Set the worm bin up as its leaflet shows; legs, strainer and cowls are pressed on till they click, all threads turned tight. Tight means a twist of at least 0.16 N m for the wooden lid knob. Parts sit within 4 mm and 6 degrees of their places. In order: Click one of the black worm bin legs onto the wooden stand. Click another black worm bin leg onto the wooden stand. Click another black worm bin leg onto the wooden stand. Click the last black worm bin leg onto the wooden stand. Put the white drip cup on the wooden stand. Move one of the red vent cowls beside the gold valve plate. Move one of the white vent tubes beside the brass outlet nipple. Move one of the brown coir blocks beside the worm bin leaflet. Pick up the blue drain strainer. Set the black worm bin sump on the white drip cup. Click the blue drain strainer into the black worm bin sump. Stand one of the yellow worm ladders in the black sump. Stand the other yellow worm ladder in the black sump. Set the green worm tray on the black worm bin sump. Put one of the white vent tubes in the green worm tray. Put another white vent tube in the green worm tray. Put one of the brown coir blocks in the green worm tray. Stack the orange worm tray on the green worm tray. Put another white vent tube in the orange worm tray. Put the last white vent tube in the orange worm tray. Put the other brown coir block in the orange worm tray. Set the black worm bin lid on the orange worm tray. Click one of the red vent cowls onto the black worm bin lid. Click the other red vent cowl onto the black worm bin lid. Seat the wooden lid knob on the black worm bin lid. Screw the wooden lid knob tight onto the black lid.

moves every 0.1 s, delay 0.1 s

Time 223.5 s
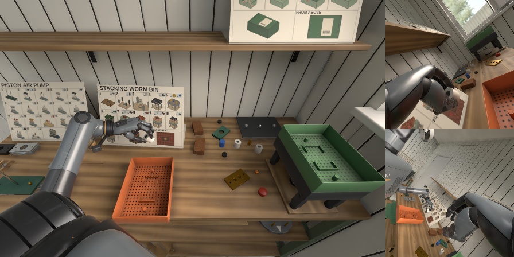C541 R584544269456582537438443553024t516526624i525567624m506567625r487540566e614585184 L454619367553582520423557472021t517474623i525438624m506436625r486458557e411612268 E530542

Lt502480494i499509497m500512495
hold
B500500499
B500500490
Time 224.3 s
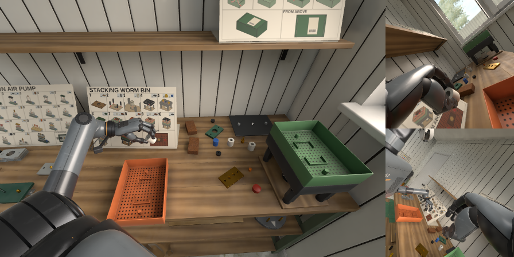C542 R584543269456582537437443553024t516526624i525567624m506567625r487540566e614585184 L455619367554582519423557472021t517475623i525438624m506436625r486457556e411612268 E530542

B500500443
B500500454
B500500472
L498501500
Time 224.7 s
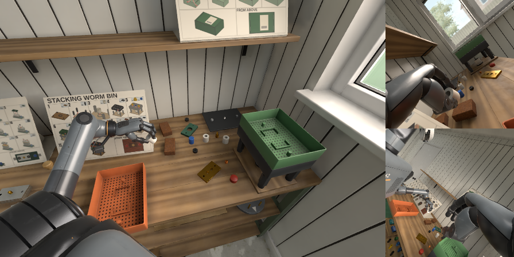C541 R584544268456582537438443553024t516526624i525567624m506567625r487540566e614585184 L455618367554582519423557472021t517475623i525438624m506436625r486457556e411612268 E530542

R498500502 L497500500
L498500500
hold
hold
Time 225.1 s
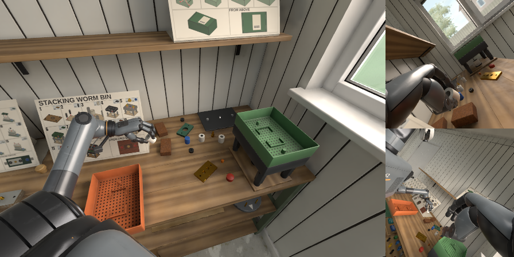C542 R584544269456582537438443553024t516526624i525567624m506567625r487540566e614585184 L455619367554582519423557472021t517475623i525438624m506436625r486457556e411612268 E530542

R501500499 L501500500501500500500
L500500500
hold
hold
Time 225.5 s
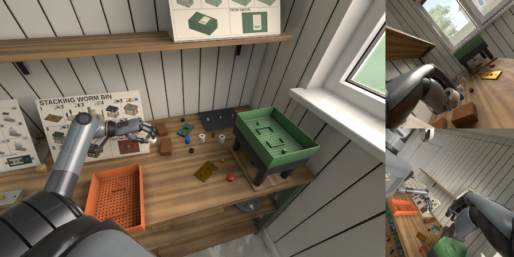C542 R584544269456582537438443553024t516526624i525567624m506567625r487540566e614585184 L455619367554582520423558473021t517475623i525438624m506436625r486457556e411612268 E530542

L513492501500501502500
L528484502499502504500
L542476504499503506500
L552471505499504508500
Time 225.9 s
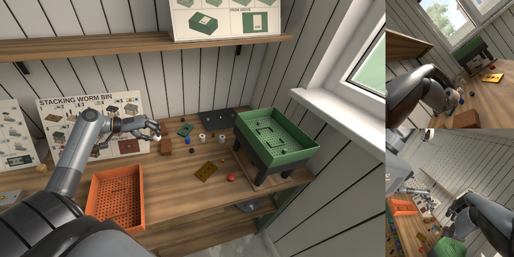C541 R584544269456582537438443553024t516526624i525567624m506567625r487540566e614585184 L468611368549586517418552475021t517475623i525438624m506436625r486457556e411611273 E530542

L556469505499505508500t502478494m500513494r500500501
L558470505499505508500t502475492i499511496m500515493
L558472505499504508500t503472490i499513495m500516492
L559474505499504509500t503470489m500516492
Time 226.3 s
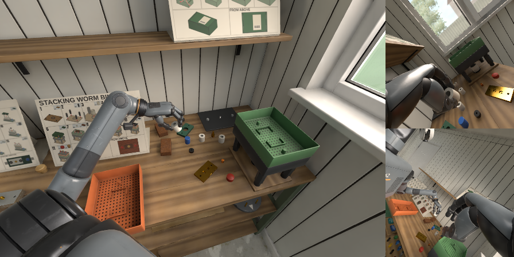C542 R584544269456582537438443553024t516526624i525567624m506567625r487540566e614585184 L490601370540591512411542479021t517475623i525438624m506436624r486457556e412605290 E530542

L561475505499505509500
L561477505499505508500
L562479506500504508500
L563481506500504509500
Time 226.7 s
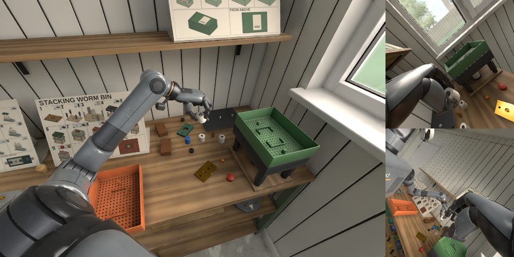C542 R584544269456582537438443553024t516526624i525567624m506567625r487540566e614585184 L519590372526596508405527486021t517474623i525438624m506436624r486457557e424594313 E530542

L563483505499505509500
L564485505499505509500
L565487505499505509500
L565490504499505509500
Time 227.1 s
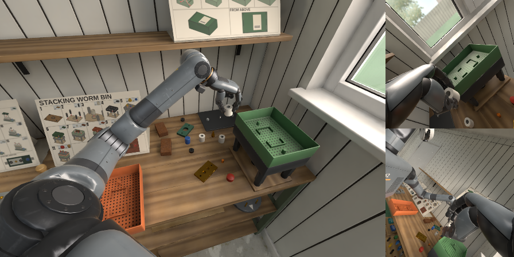C542 R584544269456582537438443553024t516526624i525567624m506567625r487540566e614585184 L542585375514599504401515492021t517474623i525438624m506436624r486457557e447582329 E530542

L563494504499505508500
L560499504500505508500
L548512503500504507500
L535525502500503504500
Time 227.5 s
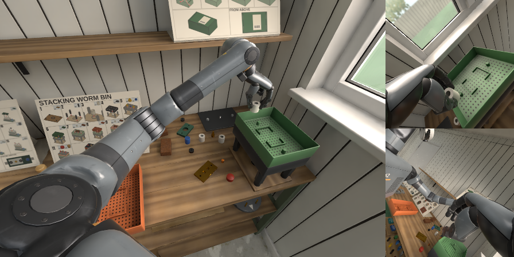C542 R584544269456582537438443553024t516526624i525567624m506567625r487540566e614585184 L566585376502600502400502498021t517474623i525438624m506436624r486457557e472571332 E530542

L519529501500501502500
L507526501
L501516501t502474491i499511496m500515493
L500506500t502480494i499508497m500513494
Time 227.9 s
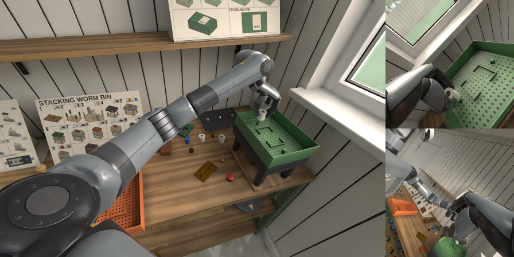C542 R584544269456582537438443553024t516526624i525567624m506567625r487540566e614585184 L571595377500600502400500499021t517474623i525438624m506436624r486457557e478572331 E530542

L501501499
Lt502479494m500512495
hold
hold
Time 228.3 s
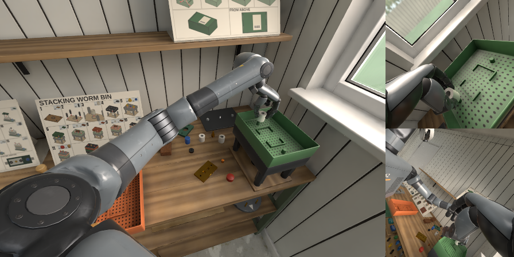C542 R584544269456582537438443553024t516526624i525567624m506567625r487540566e614585184 L572596377500600502400500499021t517475623i525438624m506436624r486457557e477573331 E530542

L499499500
hold
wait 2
L499501500
L499503500
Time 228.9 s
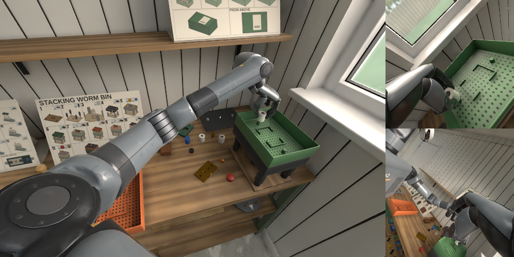C542 R584544269456582537438443553024t516526624i525567624m506567625r487540566e614585184 L571596377500600502400500499021t517475623i525438624m506436624r486457557e477573331 E530542

L499505501
L500506501
L500506500
L500505500
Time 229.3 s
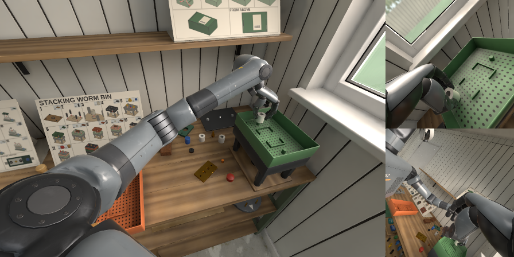C542 R584544269456582537438443553024t516526624i525567624m506567625r487540566e614585184 L571598377500600502400500499021t517475623i525438624m506436624r486457557e477574330 E530542

L499505500
L499506500
L500506500
L500505500
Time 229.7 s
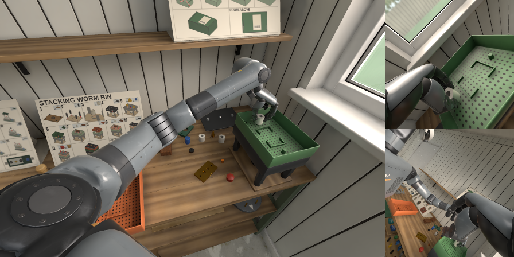C542 R584544269456582537438443553024t516526624i525567624m506567625r487540566e614585184 L571601377500600502400500499021t517475623i525438624m506436624r486457557e477575330 E530542

L500505500
L500505499
L500506499
L500505500
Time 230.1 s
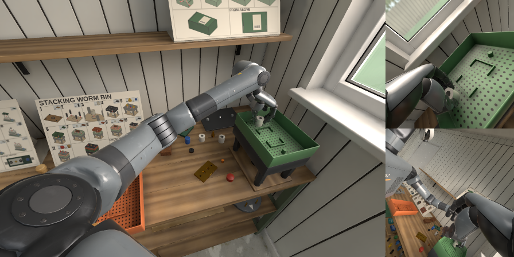C542 R584544269456582537438443553024t516526624i525567624m506567625r487540566e614585184 L571603377500600502400500499021t517475623i525438624m506436624r486457557e477576330 E530542

L500503500500500501500t501477493m500513494
L500500500t501474492i499510497m500515493
L500500501500500500500
hold
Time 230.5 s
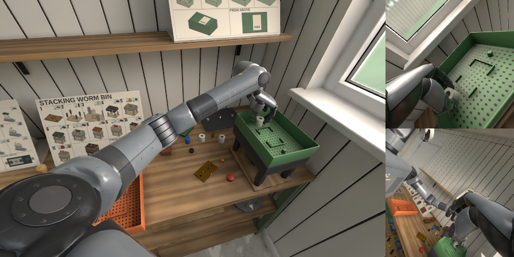C542 R584544269456582537438443553024t516526624i525567624m506567625r487540566e614585184 L571603377500600502400500499021t516475623i525438624m506436624r486457557e477576330 E530542

L499500500t502474492
hold
hold
Lt501487497i500505499m500508497
L499499500t500499500i500501500m500501500
